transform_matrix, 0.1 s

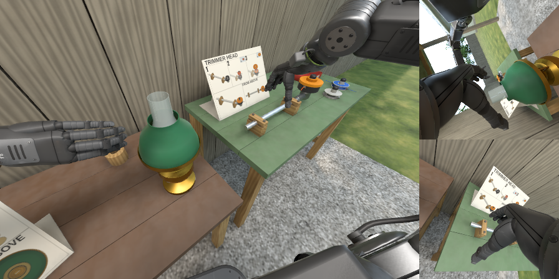R 468 -328 1061, 0 0 -100, 100 0 0, 81, tips 13 -10 103, 18 89 104, 3 90 105, -11 90 102, -24 88 86. L 395 124 1084, 79 -44 -42, 48 88 -1, 81, tips 13 17 100, 18 -96 100, 4 -96 101, -11 -97 98, -24 -94 81. Base. Camera 130 -23 1286, 68 -20 -70, -28 -96 0
right matrix: -0.001 1.000 -0.002 0.468 1.000 0.001 0.002 -0.328 0.002 -0.002 -1.000 1.061; gripper: 0.081; thumb: 0.013 -0.010 0.103; index: 0.018 0.089 0.104; middle: 0.003 0.090 0.105; ring: -0.011 0.090 0.102; little: -0.024 0.088 0.086
left matrix: -0.374 0.479 0.795 0.395 0.192 0.878 -0.438 0.124 -0.907 -0.011 -0.420 1.084; gripper: 0.081; thumb: 0.013 0.017 0.100; index: 0.018 -0.096 0.100; middle: 0.004 -0.096 0.101; ring: -0.011 -0.097 0.098; little: -0.024 -0.094 0.081
base: 0.000 0.000 0.000

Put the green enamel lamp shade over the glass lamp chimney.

right matrix: -0.001 1.000 -0.002 0.469 1.000 0.001 0.001 -0.329 0.001 -0.002 -1.000 1.061
left matrix: -0.376 0.480 0.793 0.393 0.194 0.877 -0.439 0.128 -0.906 -0.011 -0.423 1.085; ring: -0.010 -0.097 0.098; little: -0.024 -0.094 0.082
